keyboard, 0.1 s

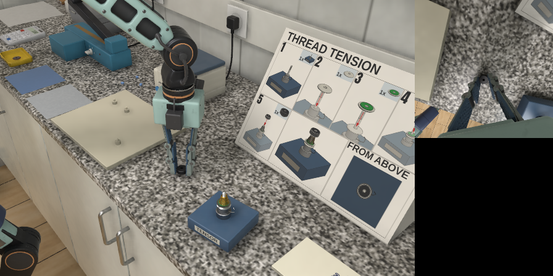R -59 597 738, -1 100 0, 98 1 -18, 23. Base. Camera 621, 0 58 82, 100 0 0

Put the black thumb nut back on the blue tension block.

> r9 x10
